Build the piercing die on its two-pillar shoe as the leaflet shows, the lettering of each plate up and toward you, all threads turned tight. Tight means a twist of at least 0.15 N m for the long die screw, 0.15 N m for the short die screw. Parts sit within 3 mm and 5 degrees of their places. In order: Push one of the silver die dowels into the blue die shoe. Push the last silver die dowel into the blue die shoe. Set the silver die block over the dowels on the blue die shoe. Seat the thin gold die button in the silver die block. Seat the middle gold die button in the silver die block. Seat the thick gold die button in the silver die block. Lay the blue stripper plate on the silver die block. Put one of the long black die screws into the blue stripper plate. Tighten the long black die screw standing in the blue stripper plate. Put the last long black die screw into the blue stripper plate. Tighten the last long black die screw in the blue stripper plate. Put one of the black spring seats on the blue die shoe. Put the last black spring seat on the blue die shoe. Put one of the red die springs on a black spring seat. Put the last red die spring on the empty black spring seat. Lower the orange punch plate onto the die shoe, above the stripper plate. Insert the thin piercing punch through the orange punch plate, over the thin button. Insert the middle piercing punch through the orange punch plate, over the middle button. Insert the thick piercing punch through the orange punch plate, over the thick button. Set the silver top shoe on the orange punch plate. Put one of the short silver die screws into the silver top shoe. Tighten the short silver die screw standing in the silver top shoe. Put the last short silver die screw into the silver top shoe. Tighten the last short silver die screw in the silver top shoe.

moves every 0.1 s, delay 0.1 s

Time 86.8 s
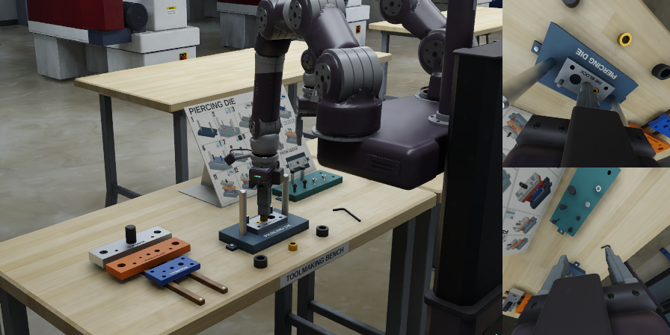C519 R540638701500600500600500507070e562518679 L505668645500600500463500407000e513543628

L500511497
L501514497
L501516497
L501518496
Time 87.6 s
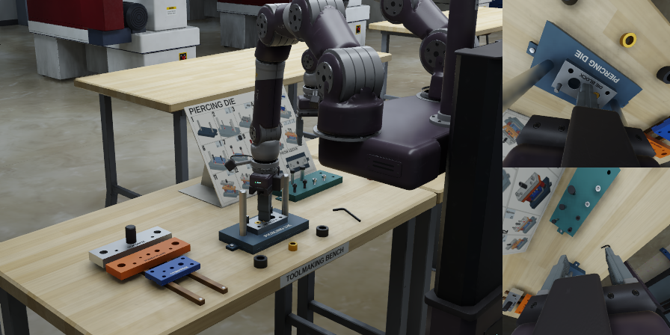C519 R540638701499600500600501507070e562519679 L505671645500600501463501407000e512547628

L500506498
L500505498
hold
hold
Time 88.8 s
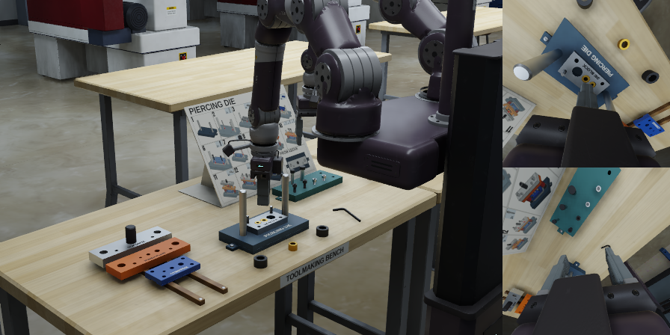C519 R540638701500600500600500508070e562518679 L505658644500600501483500401000e514534624

R494504471500487500500 L487460485499463499500
R491510459500479500500 L484466482499463499500
R489515453500472500500 L480473479500463499500
R489517451500467500500 L478478476500463500500
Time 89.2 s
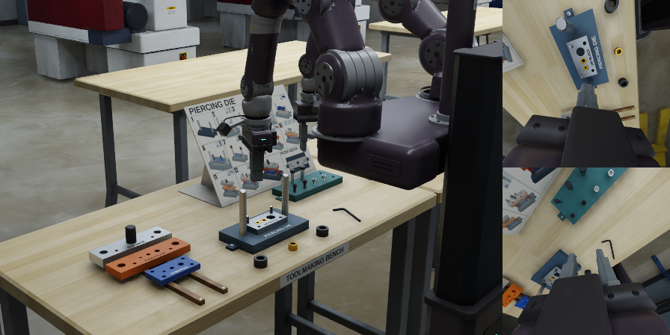C519 R537640690500600500596500526038e557518674 L499641639500600500535500406000e513519615

R490517453500464500500 L477484474499463500500
R491516455500463500500 L477490473499463500500
R492516457499463500500e487507485 L476495472499462500500e482495485
R492515459499463500500e479513474 L475498471499462500500e489498493
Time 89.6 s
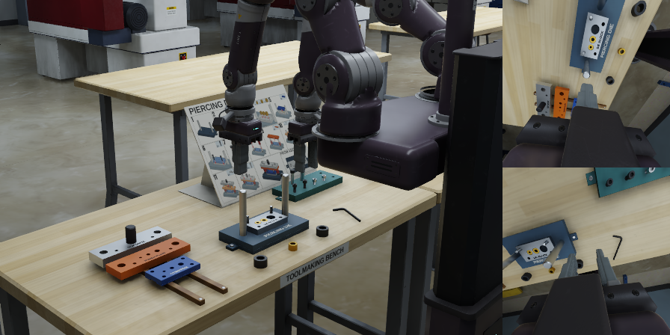C519 R532647670500600501571499571038e547522662 L490634628500600501579500438000e508513606

R492515460500463500500e488507485 L473500471500463500500e480501483
R491515459500463501500e482515468 L472502469500463500500e479503481
R491516457500463501500e483516465 L471504466500463500500
R490515456500463500500 L469503465500464501500
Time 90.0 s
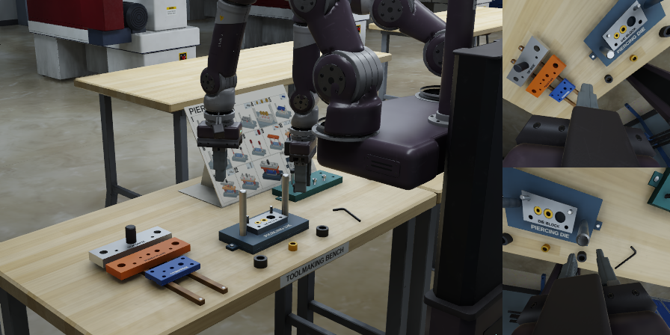C519 R529654653500600500523500597038e539528650 L478634616501600500599499489000e499513598

R490518455500464500500 L469505465499467501500
R490520454500465501500 L470506466499472500500
R492525458500470501500 L477507474499481500500
R495529465500477500500 L487507484499490501500
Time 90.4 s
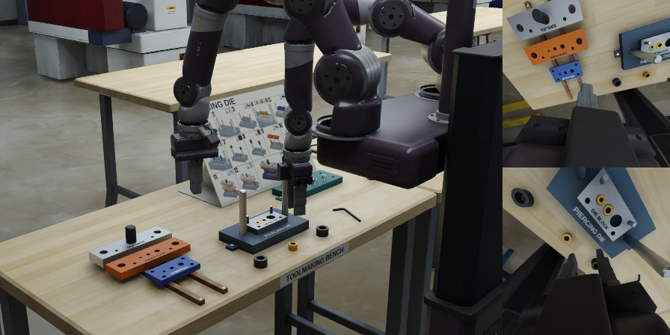C519 R523662633500600500470500595038e533536633 L464636602501600501593499537000e490515589

R499524480500487501500 L495504494499496501500
R502516493499495501500 L500501499
R502510500500498501500
R502506501
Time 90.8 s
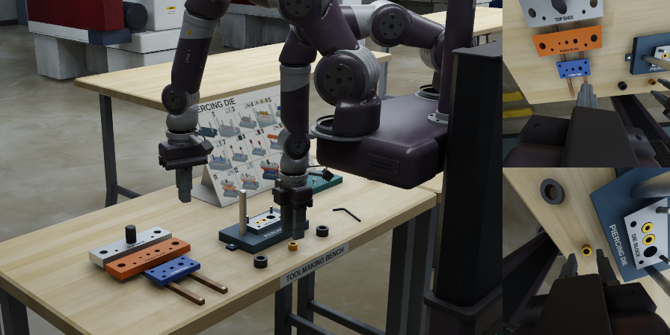C519 R521672623500600500449500586038e531546625 L460638598500600500589500546000e487517587

R501502500
hold
hold
hold
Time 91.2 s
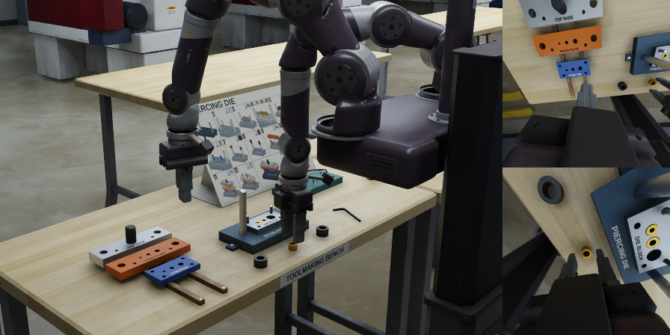C519 R521674623500600500449500586038e531547624 L461638598500600500589500545000e487517587

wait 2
R502500500500500500500
R502500501 L502499501
R502499501
hold
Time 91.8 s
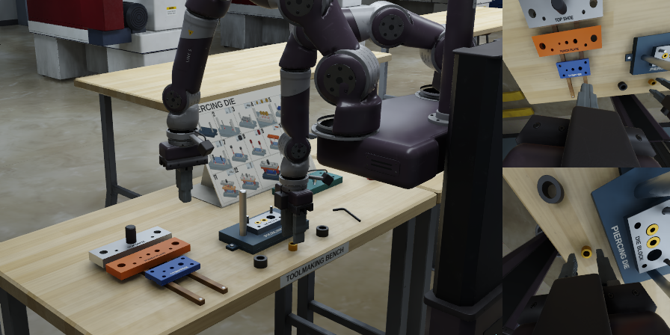C519 R521674624500600500449500586038e531548625 L461639598500600500589500545000e487517587

hold
hold
R501506500
R501512500
R501512500
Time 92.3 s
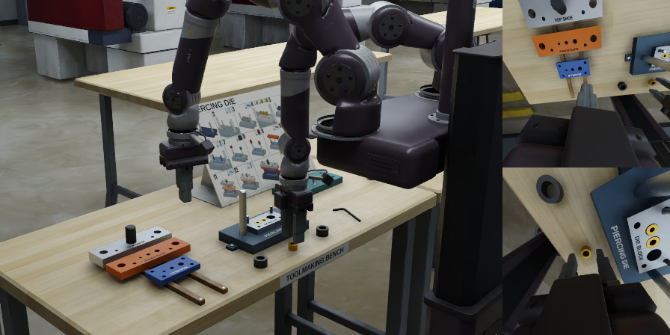C519 R521675624500600500449500586038e531549625 L461638598500600500589500545000e487517587

R502509500
R502505500
hold
hold
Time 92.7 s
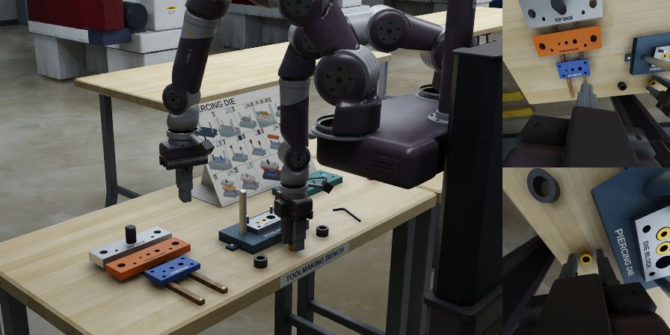C519 R522679624500600500449500586038e530553625 L461639598500600500589500545000e487517587

R501499500500500501462
hold
hold
hold
